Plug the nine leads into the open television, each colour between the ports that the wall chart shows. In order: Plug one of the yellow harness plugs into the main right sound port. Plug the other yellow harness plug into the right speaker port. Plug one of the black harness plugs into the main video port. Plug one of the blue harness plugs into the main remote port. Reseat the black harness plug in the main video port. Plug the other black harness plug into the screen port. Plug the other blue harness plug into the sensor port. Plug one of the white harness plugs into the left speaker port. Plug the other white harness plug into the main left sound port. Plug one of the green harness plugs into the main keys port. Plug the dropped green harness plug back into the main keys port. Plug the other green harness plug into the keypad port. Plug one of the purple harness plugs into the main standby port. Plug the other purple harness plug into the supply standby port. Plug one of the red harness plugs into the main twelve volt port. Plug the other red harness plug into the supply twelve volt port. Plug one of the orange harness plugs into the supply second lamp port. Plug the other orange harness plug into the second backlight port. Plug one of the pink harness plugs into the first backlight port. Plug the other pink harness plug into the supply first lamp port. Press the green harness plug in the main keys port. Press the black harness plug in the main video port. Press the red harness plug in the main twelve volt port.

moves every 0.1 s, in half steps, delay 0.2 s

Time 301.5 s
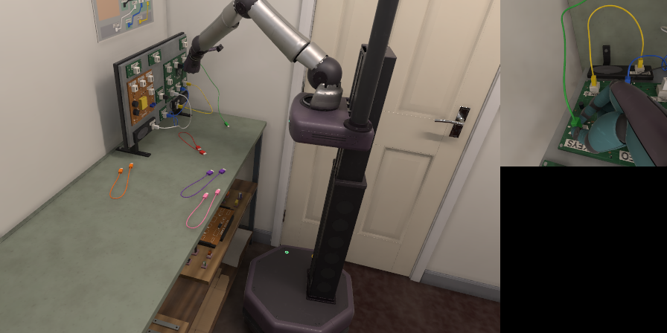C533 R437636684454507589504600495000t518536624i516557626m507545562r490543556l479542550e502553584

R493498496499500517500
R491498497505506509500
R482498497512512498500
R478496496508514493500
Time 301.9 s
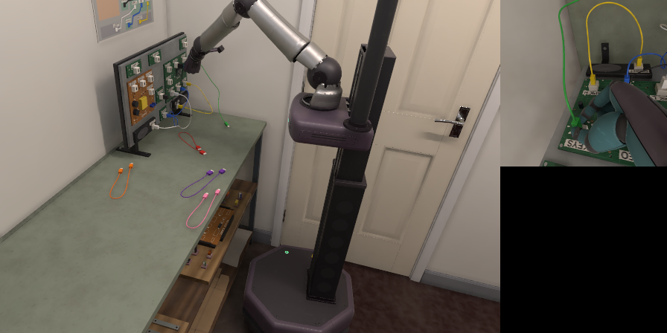C533 R437636684453505588499600494000t517535624i516557626m507545562r490543556l479542550e501553583

R474496495503512495500
R474494497501508498500
R475496499506504498500
R473496500512504498500
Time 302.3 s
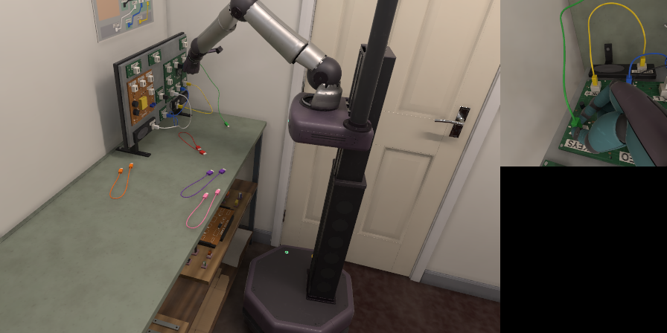C533 R437636684457504590504600497000t517535624i516557626m507545562r490543556l479542550e499555581

R473498500514504498500
R473496500506504500500
R477492501499504502500
hold
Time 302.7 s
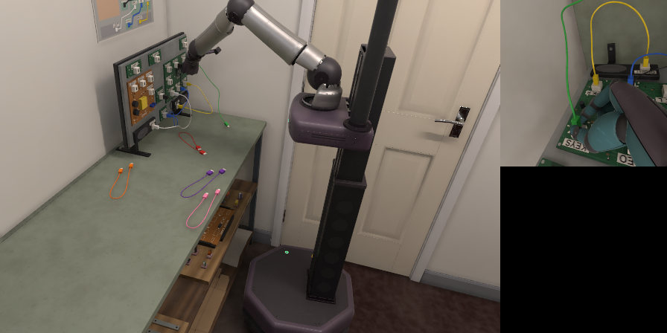C533 R435637683458500591506600502000t521537624i516557626m507545562r490543556l479542551e496559577

hold
hold
hold
R490494501
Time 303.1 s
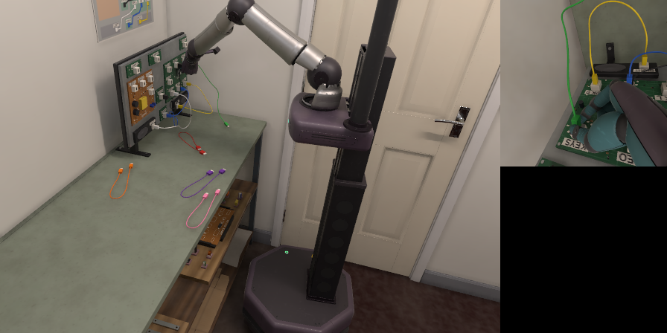C533 R435637683459502591505600500000t521537624i516558626m507545562r490543556l479542551e497558578

R498496499
R506496498
R513496496501500502500
R525496493
R534496490
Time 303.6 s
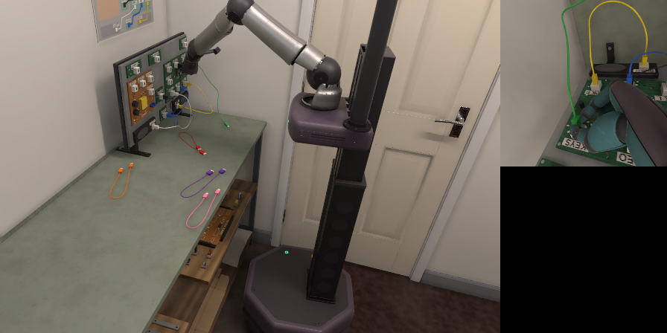C533 R436637683458502591504600500000t520537624i516558626m507545562r490543556l478542551e496557577

R534496490
R521498492t499524491i505472488
Rt498516495i504480493
Rt497513496i503483494
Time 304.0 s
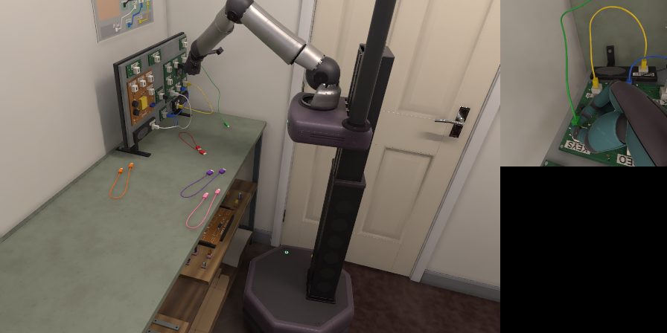C533 R440636682458501591504600500000t519537624i516558627m507545562r490543556l478542551e496556574

hold
Rt500514495
R508500498t502515495i502484494
R527506494499500502500
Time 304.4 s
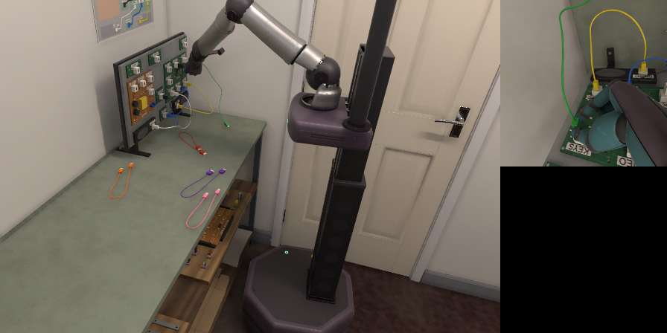C533 R440637682459501591504600500001t516535625i516558627m507545562r490543556l478542551e496556574

R552514491495498506500
R586520493488494510500
R613522502482492516500
R629528505473490521500
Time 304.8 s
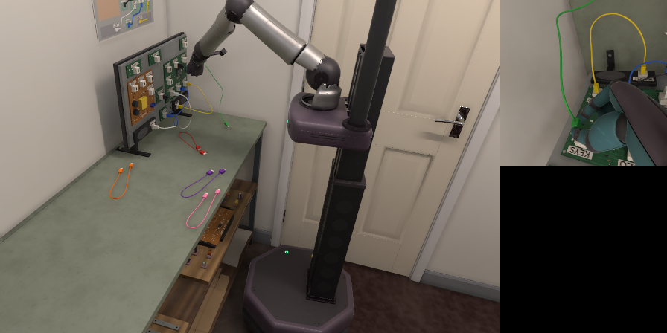C533 R445638681458502591502600499001t517535625i517557627m507545562r490543556l478542551e496555572

R631534505468490524500t503518494i502482493
R618540496461490524500t503521492i502479491
R601542489459490523500t504524491i503477490e606448610
R584544479456492521500t503526489i503475489e606460604
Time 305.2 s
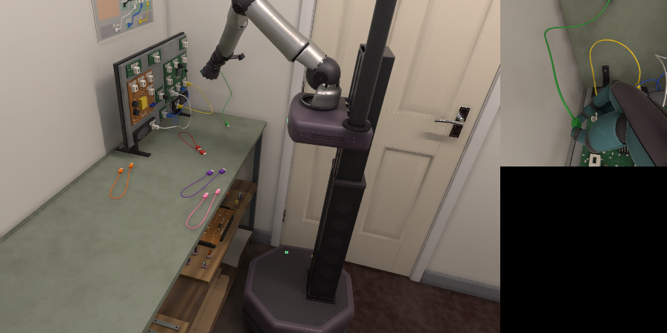C533 R464643682453510588492598485001t518535625i517557627m507545562r490543556l478542551e506546581

R569546473456492521500t502528488i505473488
R555548467456494519500t501529487i506471487
R545550463455494518500i505471486
R536552460453496516500t500527488i506470486
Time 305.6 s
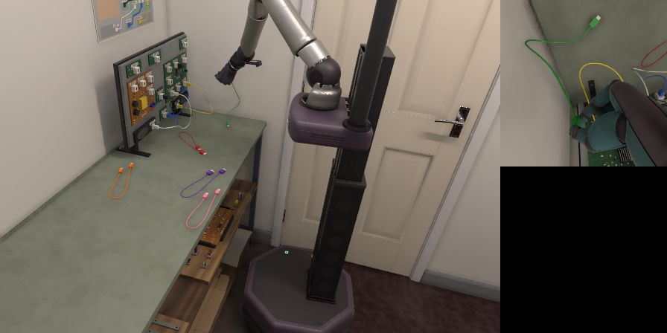C533 R477651678447523582481590462000t521536624i516557627m507545562r490543556l478542551e521541596

R531556455452498514500
R521556452452498514500
R516558447454498514500
R509558445453498512500t498524490i506472488
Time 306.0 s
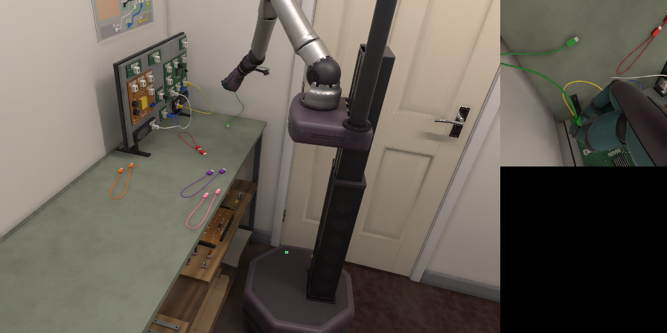C533 R483660672443538573474576440000t522537624i516558627m507545562r490543556l478542551e526544604

R504560444453500512500t497517494i504479492
R497562440452500512500t496512496i503484494
R494564437451502510500
R488566433453502510500t498514495
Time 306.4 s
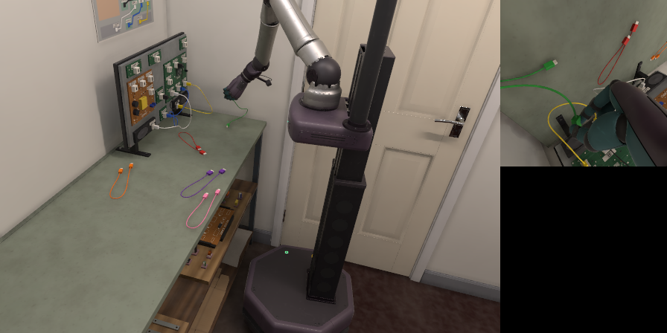C533 R483671663440552561470555423000t521536625i518558627m507545562r490543556l478542551e527550611

R484566432453502510500
R479570429453502510500
R476572426453500510500
R473576423452500508500
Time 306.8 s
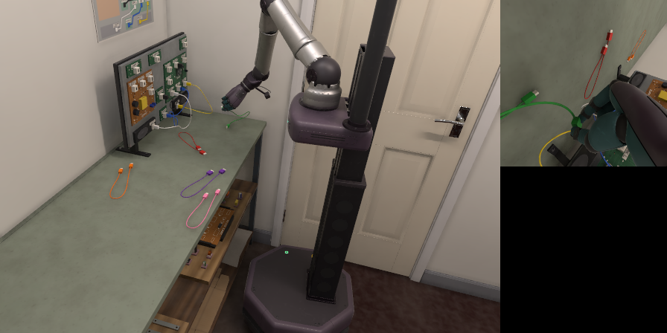C533 R481682652437562546466531411001t518535625i516558627m507545562r490543556l478542551e525560617

R472576421454500507500
R479572431462502505500
R491566442474500504500t501515495i502484495
R499554463486500502500
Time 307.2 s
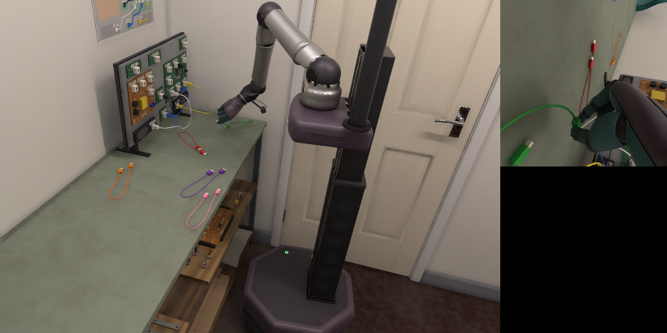C533 R476695639434569529465505407001t518535625i516558627m507545562r490543556l478542551e523574622

R502540479t501511496i502488496
R502524491t500504499i501496499
Rt500499500i501501500
Rt501497500i500503499
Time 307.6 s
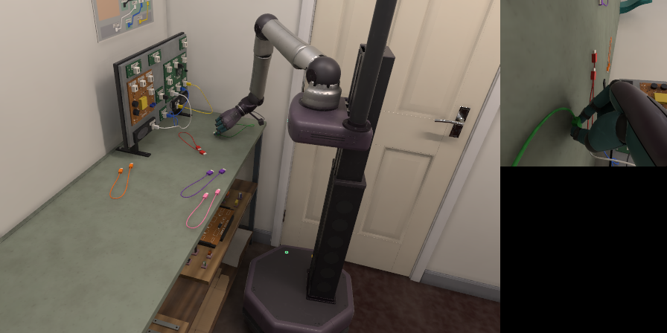C533 R475703633433571523465497406001t518535625i516558627m507545562r490543556l478542551e522581624

Rt502494500i500504499
Rt501486500i499512498m500499505r500498503l500498504
R500498500t500484500i498512498m500499504r500498506l500499503
R502488501t500484500i499506499m500499508r500499504l501498506
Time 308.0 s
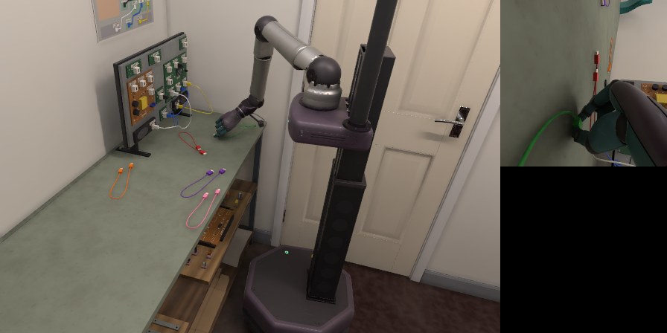C533 R475704632433571523465497406005t516534624i516562626m507545562r490543556l478542551e522582624

R504472501499500498500t501489500m500500506r500500502l500500503e508474498
R508450498497500490500t500497500i500497501m500500506r500500502l500500503
R511436495494500485500t499505501m500500502l500500502
R510446493494500485500t499507500m500500502r500500502
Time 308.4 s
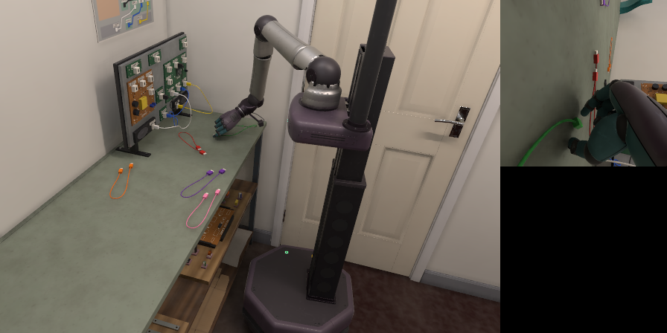C533 R475702633433571523465497407025t516517624i515571625m507544571r490541561l478540556e523578624

R507468496t499507500m500500502r500500502
Rr500500502l501500501
R504496499499500498500t500502500r500500502
hold
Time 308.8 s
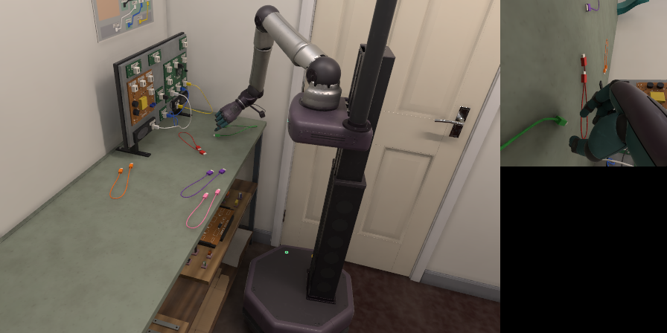C533 R477695632439576520464496407018t515524624i515569626m507543573r490541564l478540558e522571620

Rr500499501l500499501
Rr500499501
hold
R502496499498502501500t500502500i500496499
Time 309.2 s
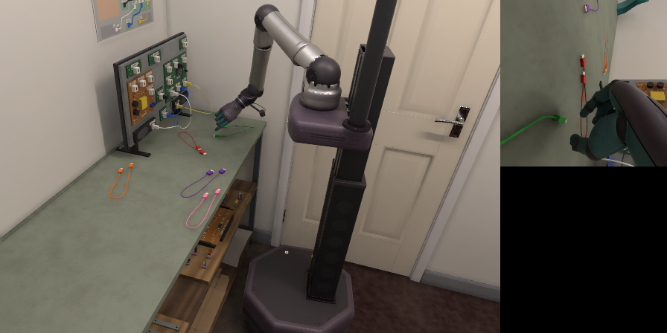C533 R477694632439577520464496407016t515525624i515569626m507544574r490541565l479539559e522571620

R501486504494508500500t501508499i501490498m500500499r500500499l500500499
R500478508486516502500t501503499i501496499m499500500r499500500l501500500
R498474509478526502500t500499500i500502500r500500501
R498476509471532502500t499497501m500500501r500500501
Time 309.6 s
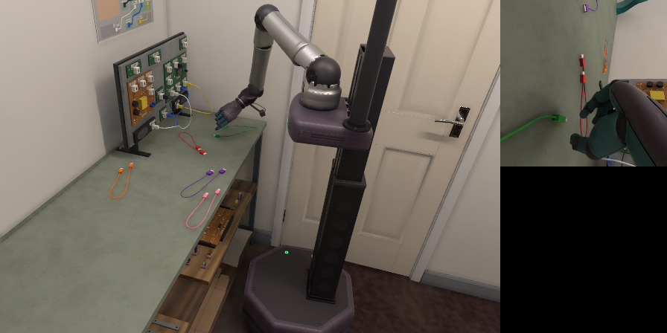C533 R477694632440577520462495408010t515529624i515563625m507544573r490540565l478539559e523570620

R497478509470536503500i499503501
R497480511470538503500
R497480511470538503500
R498482513468538503500
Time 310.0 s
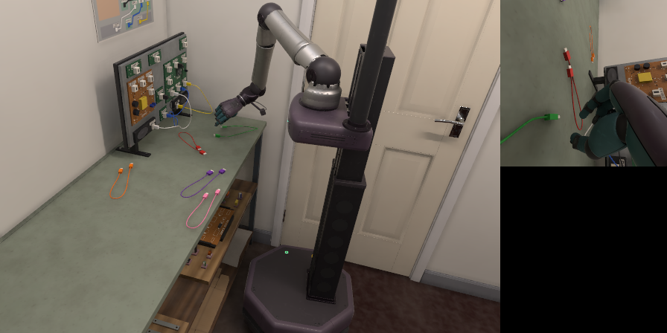C533 R477690634442579519447481417014t515527625i515567625m506544574r490540566l479539560e526569622

R498482513468538503500
R498484513468538503500
R500484515469538501500
R501486516469538501500
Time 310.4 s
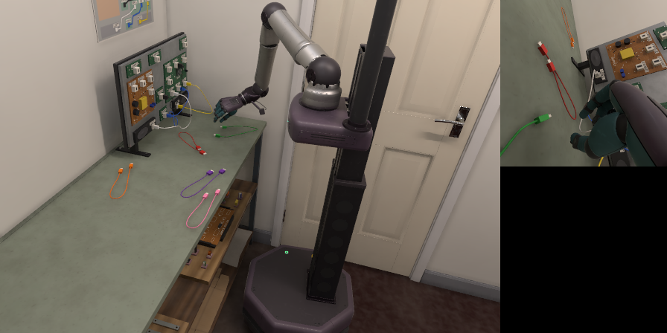C533 R476687636445582516432466435014t515527625i515567626m507544574r490540566l479539560e530569624

R501488518470538503500
R502490520468538503500
R504490520468538503500
R506490521468538503500
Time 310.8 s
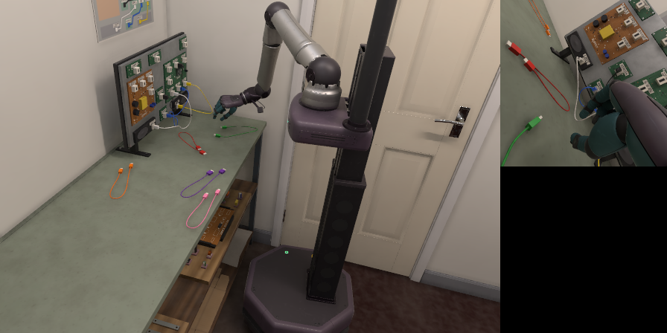C533 R476685639447584513420456458014t515527625i515567626m507544574r490540566l479539560e533569626

R506492519470538503500
R506492521470538503500
R509494522470538503500
R511496522470538503500e529500512
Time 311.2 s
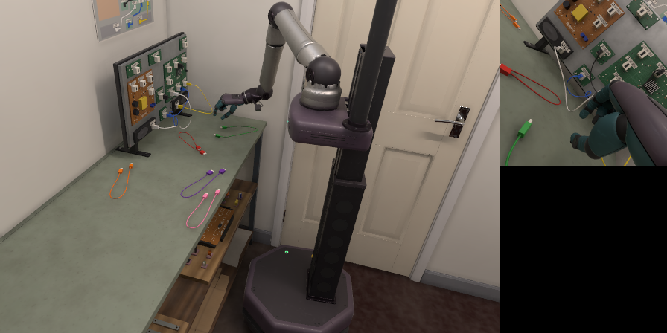C533 R476684643448585509415450484014t515527625i515567626m507544574r490540566l479539560e536569627

R511496522468538503500
R513498521467538501500
R513500521467538501500
R513502521469538501500
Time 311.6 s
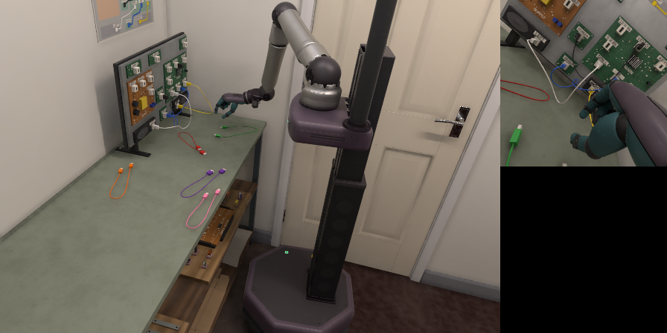C533 R478684647448585505415448512014t515527625i515567626m507544574r490540566l479539560e541569629

R515502521470538503500
R515502523470538503500
R517504522470538503500
R517506522470536503500
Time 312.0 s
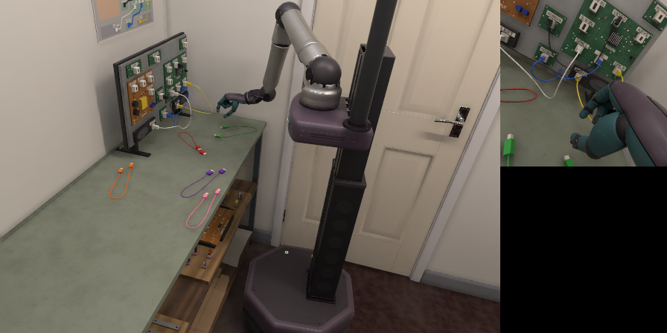C533 R480684650448585500421452539014t515527625i515567626m507544574r490540566l479539560e544569630

R518508520470536503500
R521508521470538503500
R522510518467538501500
R522510518467538501500
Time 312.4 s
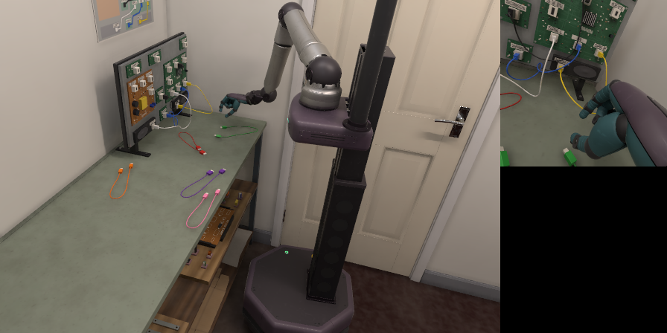C533 R482686654446584496433459562014t515527625i515567626m507544574r490540566l479539560e546569631

R524512518467538501500
R524514516469538501500
R523516514470538503500
R525518513470538503500
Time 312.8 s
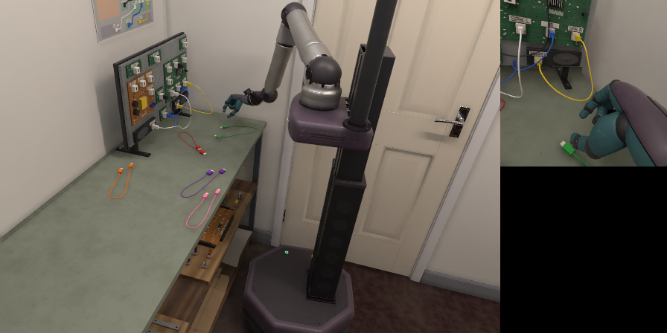C533 R486687657444582493448472581014t515527625i515567626m507544574r490540566l479539560e549569632

R527520513470538503500
R527520515471536502500
R523524514475528501500
R519522513484520501500
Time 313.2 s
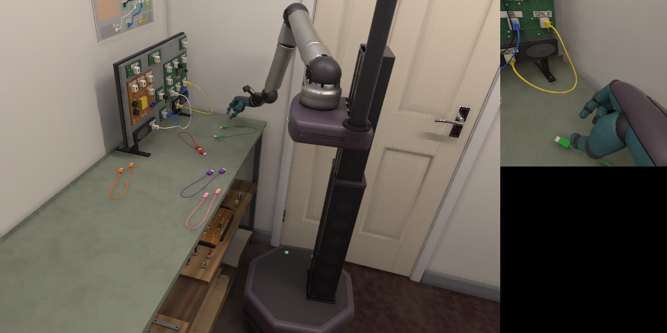C533 R489691660441580491467487594014t515527625i515567626m507544574r490540566l479539560e551570633

hold
R507506504496506499500
hold
hold
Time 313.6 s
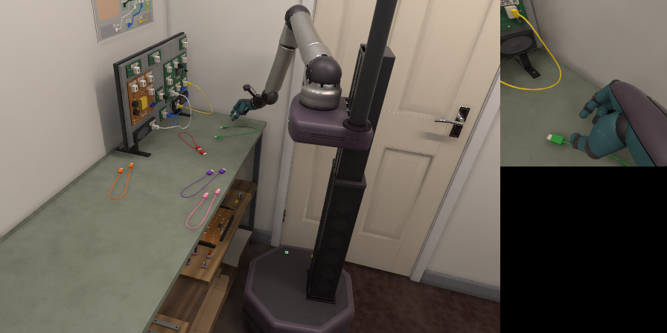C533 R492694662439579490478496597014t515527625i515567626m507544574r490540566l479539560e552572634

hold
hold
hold
hold
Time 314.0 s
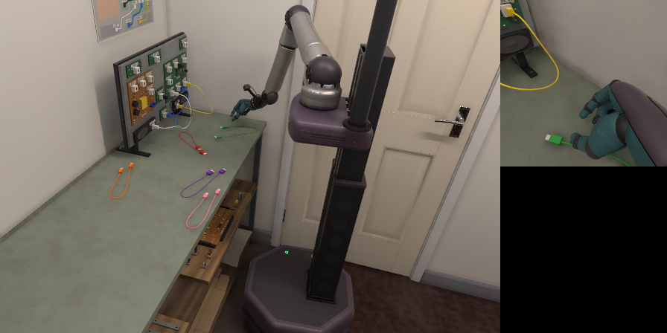C533 R492694662439579490479496598014t515527625i515567626m507544574r490540566l479539560e552571634

R501498496
hold
hold
hold
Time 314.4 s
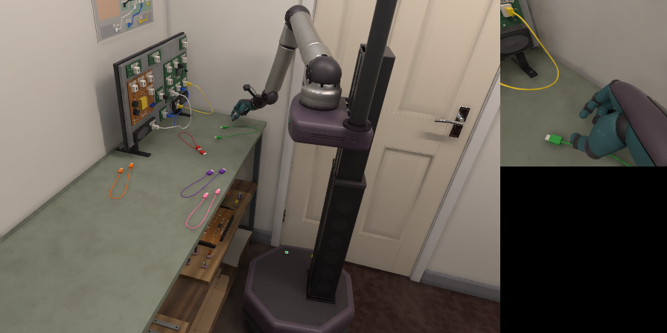C533 R492694662439579490479496598014t515527625i515567626m507544574r490540566l479539560e552571633

R483512486501498502500
R467528474499496504500
R454540464500494506500
R451544462500496506500
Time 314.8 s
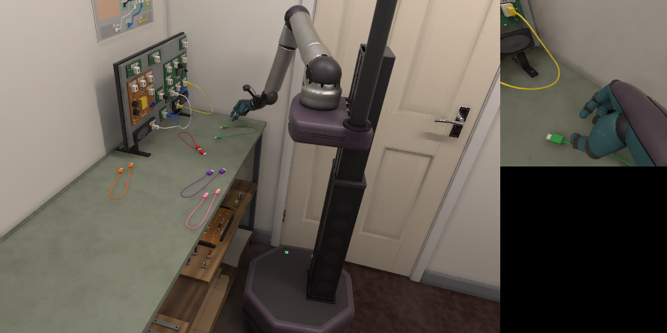C533 R490696660439578489478496597014t515527625i515567626m507544574r490540566l479539560e551573634

R466542470499496504500
R482538482t500507500i500494500
R496526493
Ri500494500
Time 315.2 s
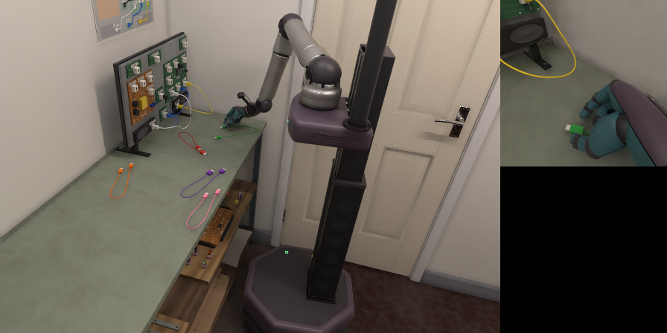C533 R484703655437577487476496597012t515528625i515566626m507544574r490540566l479539560e546581635

Rt499505500i501494500
Rt498505500i501494500
Rt498506500i501494500
R499504498t498504499i501497499
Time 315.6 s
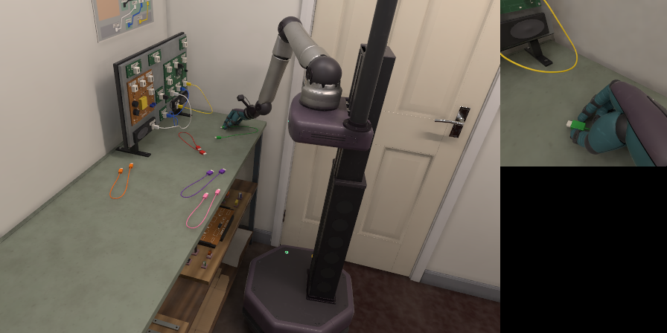C533 R484704655437576487475496597003t517533625i516559626m507544574r490540566l479539560e546583635

Rt498508497i501493497m500500499r500500499l500500499
Rt499513495i502489495m500500497r500500497l500500497
Rt499514495i502487495
Rm500500497r500500497
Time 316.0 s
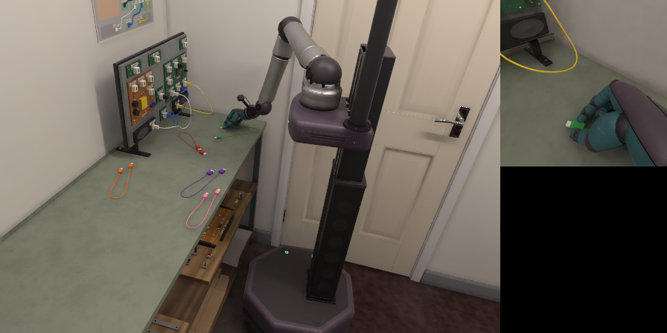C533 R484704655437576487475496597002t518534625i516557625m507544573r490540565l479539559e546583635

Rm500500497r500500497l501501497
Rm500500497
Rm500500497r500500497
Rm500500497r500500497l500500498
R500494500
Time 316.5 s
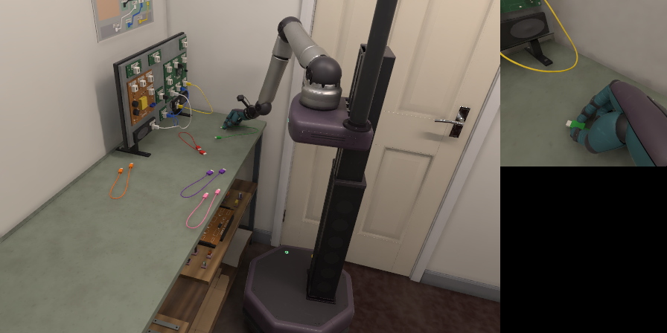C533 R484704655437576487475496597001t518534625i516557625m507544569r490540561l479540555e546583635

R500482500m500500497r500501497l500500498
R501474489
R503474468t499510497i501491497m500500497l500501498
R504482438t499506498i500495498m500501498r499502499l500501499
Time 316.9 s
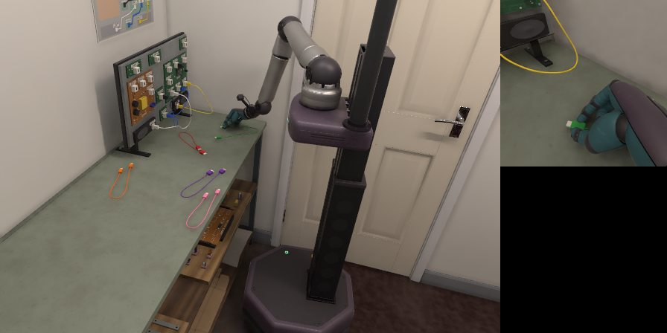C533 R483702655437577487475496597001t517535625i516557625m507544565r490541557l479540552e546581635

R505490407t500506498m500501500r499502500l500501500
R501496385m500500502r499501501l500500501
R496500374r500500502l500500502
R481502374t501507498i501493498
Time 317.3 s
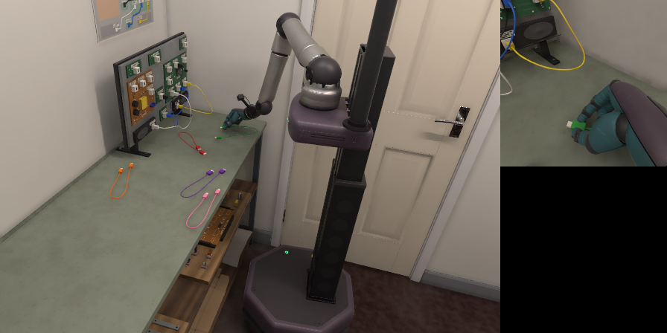C533 R484700643437577487475496597002t516534624i516558625m507545565r490542557l478541552e543579633

R466506379t501506499
R451506393
R444506417
R452510443
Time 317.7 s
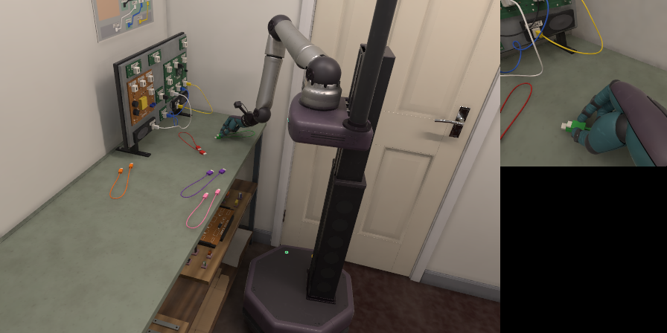C533 R479701624437577487476496597002t516534625i516558625m507544566r490542559l478541553e533582630

R468518470
R486520488t500503499i500497499
Rt499500500i500500501
Rt500498500i500502500
